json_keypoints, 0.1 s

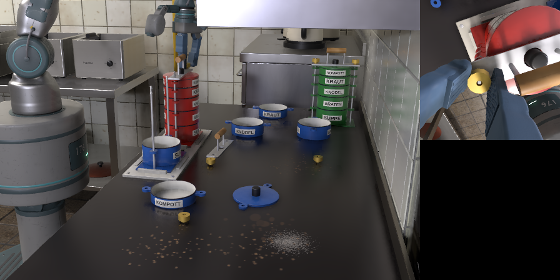R 486 117 238, -4 -5 -100, -64 -77 7, 24. Base. Camera 770 -1426 505, -12 94 -32, 99 13 0
{"arm": {"points": [491.3, 123.3, 358.2, 499.9, 134.2, 237.0, 472.2, 100.7, 239.9]}, "base": [0.0, 0.0, 0.000]}

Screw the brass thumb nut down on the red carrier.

{"arm": {"points": [490.8, 124.6, 358.0, 498.5, 128.8, 237.2, 468.6, 113.7, 239.4]}, "base": [0.0, 0.2, 0.000]}
